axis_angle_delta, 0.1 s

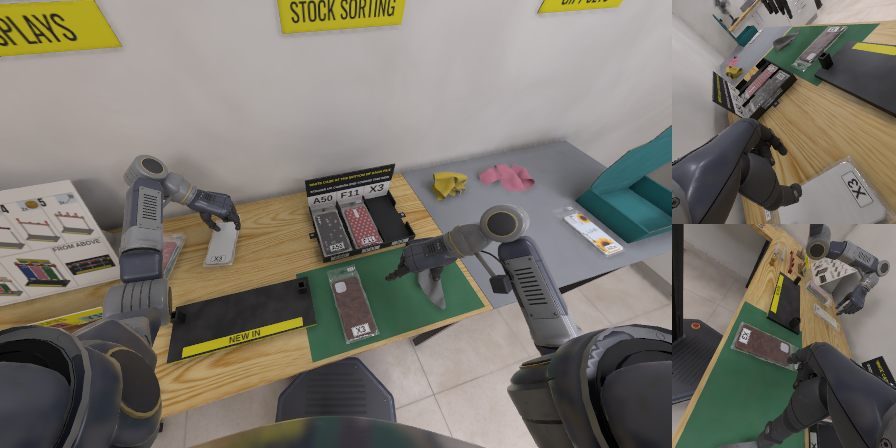R 340 -189 124, 0 0 -100, 0 100 0, 72, tips 15 -12 123, 15 105 124, 6 43 74, -10 40 66, -21 39 59. L 517 330 94, 0 0 -100, -9 100 0, 28, tips 15 -15 125, 15 -73 126, 6 -43 74, -10 -40 66, -22 -39 60. Base. Head 0 53. Camera 108 1 655, 60 0 -80, 0 -100 0

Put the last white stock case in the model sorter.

right position: 0.0 0.0 0.0; gripper: 7.2; thumb: 0.0 0.0 0.0; index: 0.0 0.0 0.0; middle: 0.0 0.0 0.0; ring: 0.0 0.0 0.0; little: 0.0 0.0 0.0
left position: 0.0 0.3 -0.1; rotation: -0.94 -0.25 -0.25 0.1; gripper: 4.2; thumb: 0.0 1.0 0.0; index: 0.0 -1.6 0.0; middle: 0.0 0.0 0.0; ring: 0.0 0.0 0.0; little: 0.0 0.0 0.0
base: 0.0 0.0 0.0
head: 0.2 0.0
